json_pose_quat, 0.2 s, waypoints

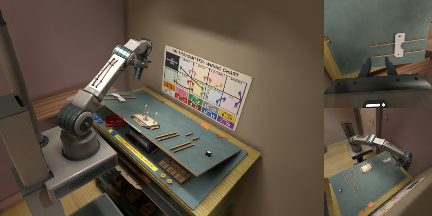R 608 310 1058, -32 -1 -95, -95 2 31, 37. Base. Camera -188 -739 1700, 59 58 -56, 73 -68 7
{"arm": {"position": [0.608, 0.310, 1.058], "rotation": [0.117, 0.690, -0.706, -0.109], "gripper": 0.037}, "base": [0.000, 0.000, 0.000]}

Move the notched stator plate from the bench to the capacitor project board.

{"arm": {"position": [0.593, 0.324, 1.058], "rotation": [0.114, 0.724, -0.673, -0.098]}}
